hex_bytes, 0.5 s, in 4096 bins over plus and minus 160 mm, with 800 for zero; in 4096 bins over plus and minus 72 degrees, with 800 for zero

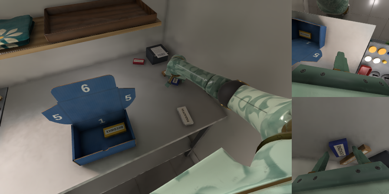R 183 597 622, 19 86 46, -92 0 38, 74. L -430 367 129, 12 99 10, -93 15 -35, 0. Base. Camera 622, 0 78 62, 100 0 0

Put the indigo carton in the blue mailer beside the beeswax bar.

80A80382C7F58068065D6800800800800800800FF3800800800
